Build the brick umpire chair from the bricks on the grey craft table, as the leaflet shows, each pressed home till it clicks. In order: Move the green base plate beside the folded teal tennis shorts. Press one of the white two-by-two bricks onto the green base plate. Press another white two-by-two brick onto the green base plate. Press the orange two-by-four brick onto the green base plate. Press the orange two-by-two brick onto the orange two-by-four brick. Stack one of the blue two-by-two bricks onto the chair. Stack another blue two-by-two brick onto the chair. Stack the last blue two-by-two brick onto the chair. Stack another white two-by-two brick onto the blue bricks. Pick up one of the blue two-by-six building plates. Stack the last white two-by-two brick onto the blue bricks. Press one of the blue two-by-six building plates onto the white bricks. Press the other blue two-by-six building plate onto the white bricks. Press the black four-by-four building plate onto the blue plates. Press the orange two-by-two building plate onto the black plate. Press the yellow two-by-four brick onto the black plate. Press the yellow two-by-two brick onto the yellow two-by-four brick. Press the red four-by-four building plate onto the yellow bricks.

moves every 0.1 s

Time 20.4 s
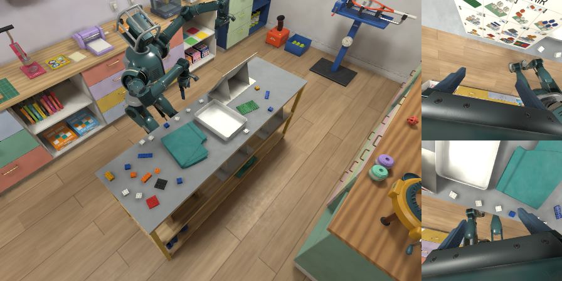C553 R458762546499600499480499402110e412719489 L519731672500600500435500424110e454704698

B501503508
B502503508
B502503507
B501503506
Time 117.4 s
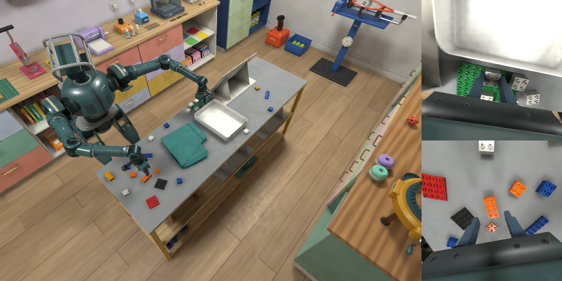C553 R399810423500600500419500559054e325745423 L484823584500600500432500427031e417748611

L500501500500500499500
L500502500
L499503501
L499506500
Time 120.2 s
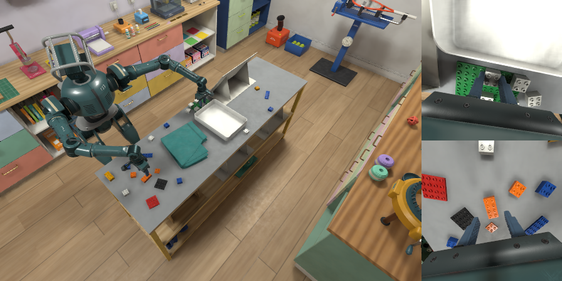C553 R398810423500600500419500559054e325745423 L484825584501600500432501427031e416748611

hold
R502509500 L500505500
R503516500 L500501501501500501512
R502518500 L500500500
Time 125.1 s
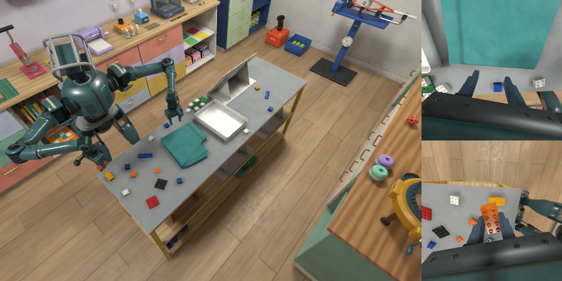C553 R341789420501600500410500543030e270735406 L438804515500600500414500449055e426742592

R465494500500497501500 L464504449499506500500
R475501500500498501500 L464505449499506500500
R488502500 L465505449500506500500
R496501500 L464505448500506500500e499498443
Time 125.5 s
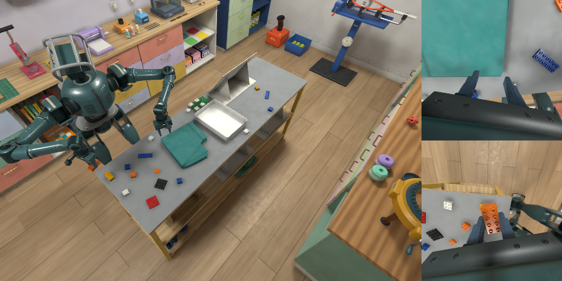C553 R332789420500600500409500541030e259736408 L422807492500600500410501457055e429742569

L463506449499506500500e495500445
L464505449499506500500e490502445
L464505448500507501500e485503444
L464505448500507500500e480506444
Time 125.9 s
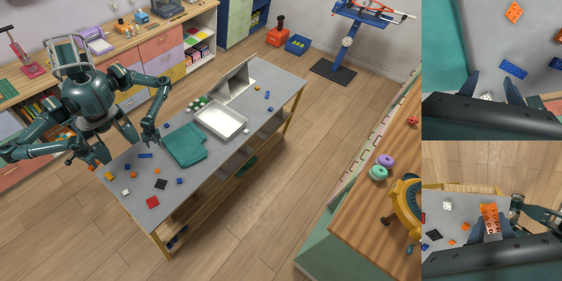C553 R332789420499600500409500541030e259736408 L408809471500600500406500465055e426742543

L464505448499506500500e476506448
L464505449499506500500e471505450
L464505449499506500500e465508449
L464506448499506500500e460509452
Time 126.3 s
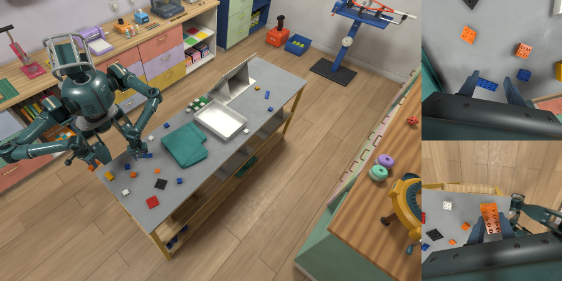C553 R332789420500600500409500541030e259736408 L392811448500600500403500474055e413745519

L468507453499506500500e458509459
L472509459499505500500e457509464
L480512469499504500500
L487514479500503500500
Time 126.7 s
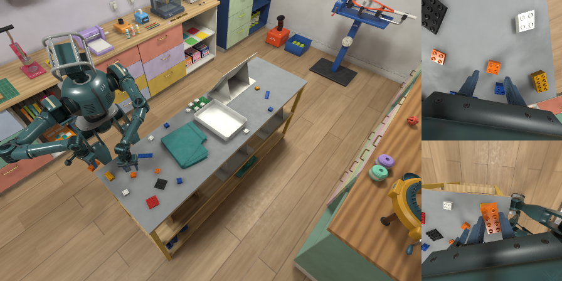C553 R332789420500600500409500541030e259736408 L379816428500600500402500483055e394749503

L495510490500502499500
hold
L501500500499500500500
hold
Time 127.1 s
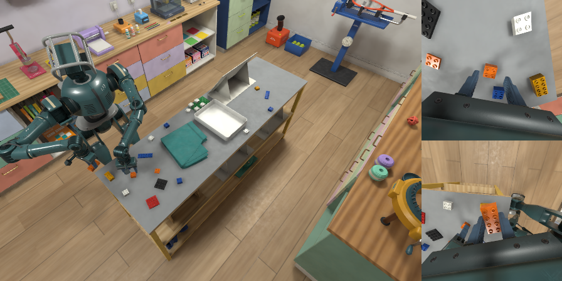C553 R332789420500600500409500541030e259736408 L379817427500600500401500484055e391751501

hold
L502510500
L504520500
L503520501
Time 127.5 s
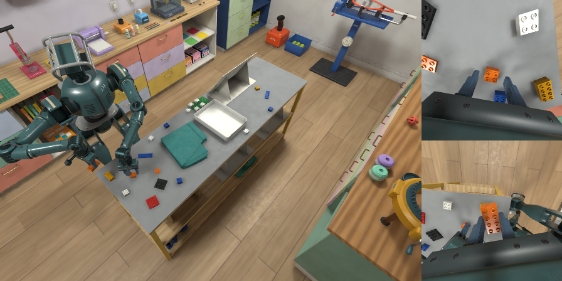C553 R332789420500600500409500541030e259736408 L380823427500600500401500483055e390754501

L501514501
R500500500 L500509500
L500506499
hold
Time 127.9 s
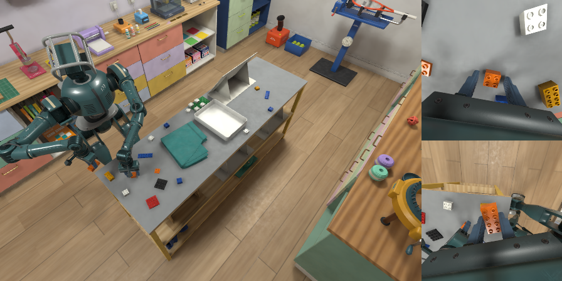C553 R332789420500600500409500541030e259736408 L380827427500600500401500484055e389757500

hold
L500500501500500500468
hold
hold
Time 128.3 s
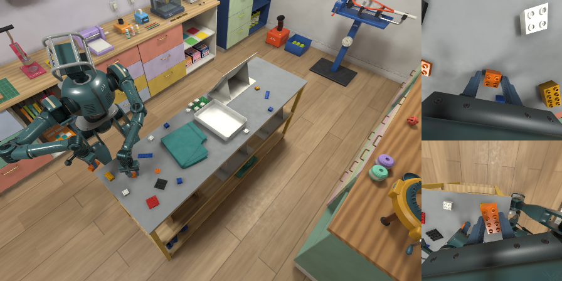C553 R332789420500600500409500541030e259736408 L380827427500600500401500484041e390757501

hold
hold
hold
hold
L500500500500500500491
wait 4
L500493500
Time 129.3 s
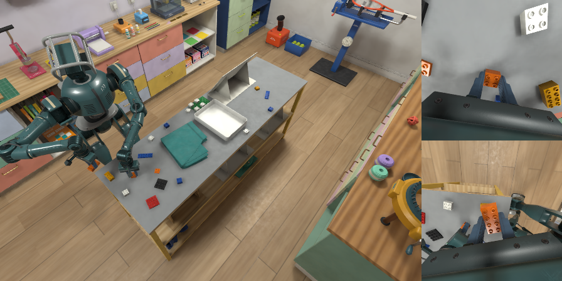C553 R332789420500600500409500541030e259736408 L380827427500600500401500484031e390757501

L500484502
L501475514
L503470529e537478521
Re499501500 L505472542e543475529
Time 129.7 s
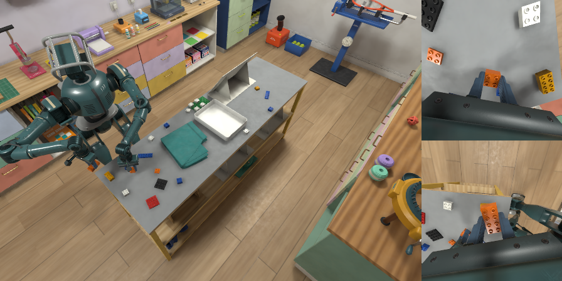C553 R332789420500600500409500541030e259736408 L380818431500600499401500484031e399750506

L505477550
L505480553
L505485555
L505486555501500500500
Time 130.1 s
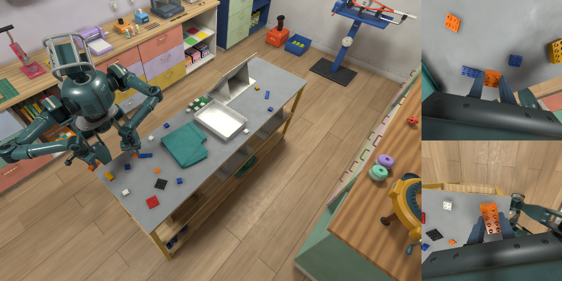C553 R332789420500600500409500541030e259736408 L382809453500600499401500484031e415743523

L505487555e524487540
L505490551
L505494545
L504500535
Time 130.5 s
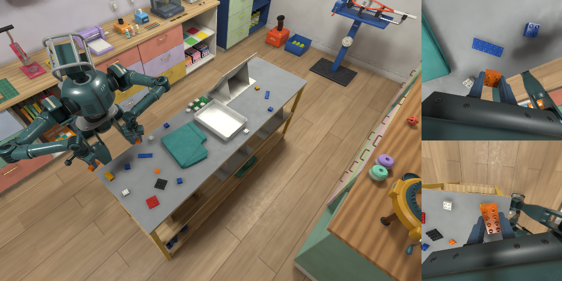C553 R332789420500600500409500541030e259736408 L383803478500600499401500483031e424739541

L502505524
L501505513
hold
hold
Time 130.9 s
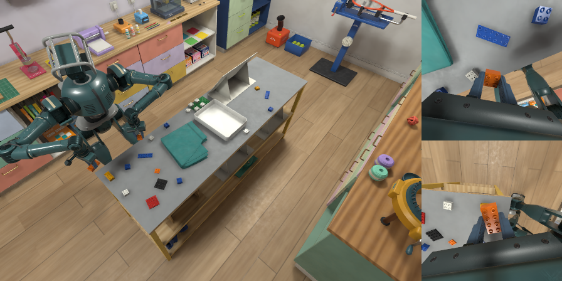C553 R332789420500600500409500541030e259736408 L384805484500600499401500484031e426739546

hold
B500501503
B501503512
B501507524
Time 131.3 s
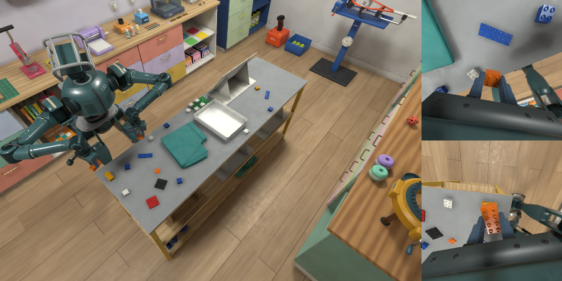C553 R334789421500600500408500539030e261736407 L385805486500600500402500482031e426739548

B502510537
B502513548
B503515558
B503517564
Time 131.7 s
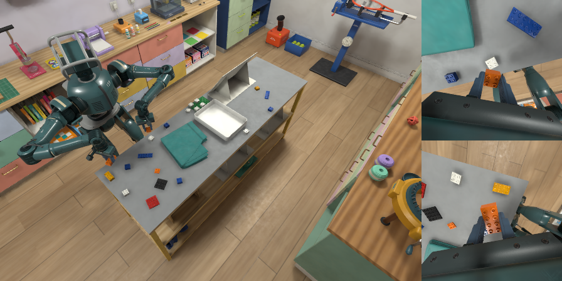C553 R358789432500600500403500524030e283736406 L397805504500600500406500466031e427739569

B503519570
B502520573
B502520574
L499500500 B503519573
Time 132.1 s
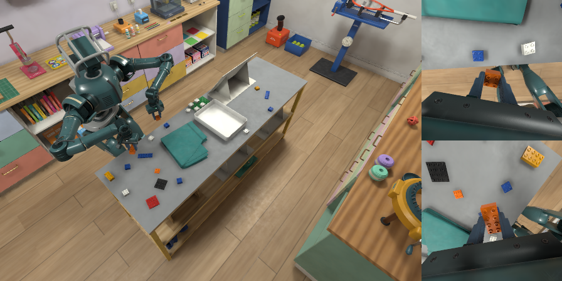C553 R386789453499600500400499501030e319736411 L408805532500600500416500446031e423739601

B503518570
B503517564
B502515556
B502512547
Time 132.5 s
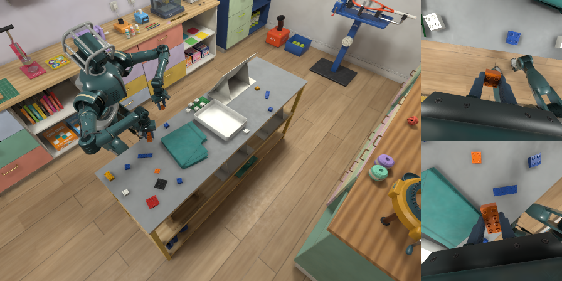C553 R405789474499600500402499482030e349736421 L412805556500600499428500431031e413739629

B502509536
B501507524
L500500500 B500503512
hold
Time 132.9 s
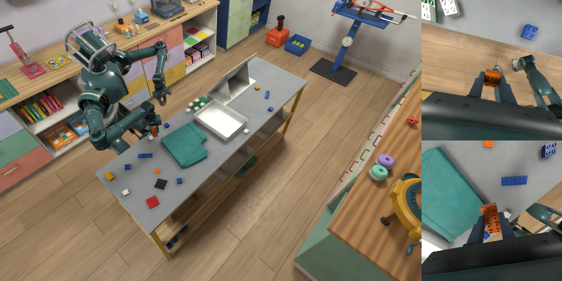C553 R411789482500600500403499476030e360736427 L412805565500600499432500426031e407739639

hold
hold
hold
hold
hold
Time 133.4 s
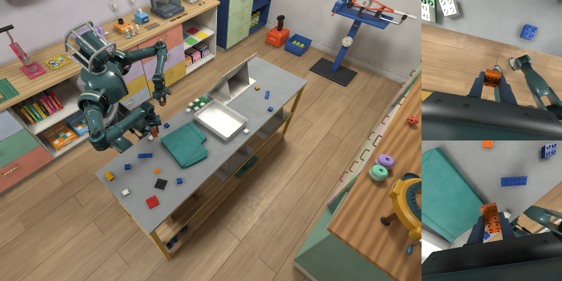C553 R411789482500600500403500476030e360736427 L412805564500600500432500426031e407739639

B501501501
B505505506
B511512514
B518520522
